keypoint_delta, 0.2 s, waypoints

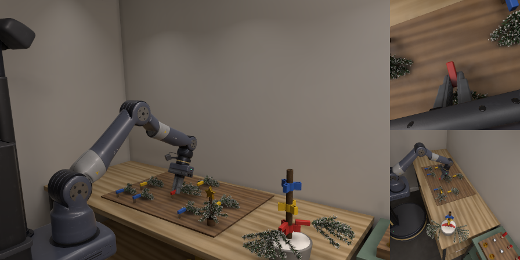R -104 537 1426, -26 91 -33, -78 1 63, 11. Base. Camera 590, -1 18 98, 100 4 0

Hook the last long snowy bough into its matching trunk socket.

R514480482494500506511500492 B500500500
